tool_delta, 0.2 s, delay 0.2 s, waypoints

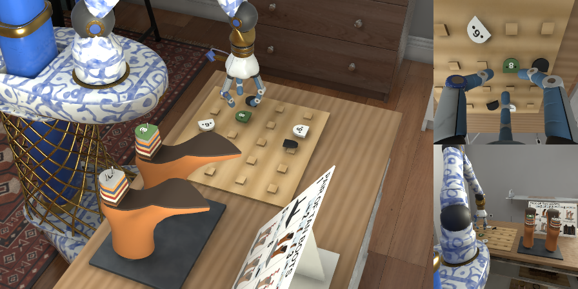R 51 1006 1327, 0 100 0, 80 0 59, 50, tips 0 -33 146, 28 17 146, -29 16 147. Base. Camera 1100, -1 66 75, 100 2 0

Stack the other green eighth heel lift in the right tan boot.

R509509529499499501499t500501500i500500500m500499500 B501500500
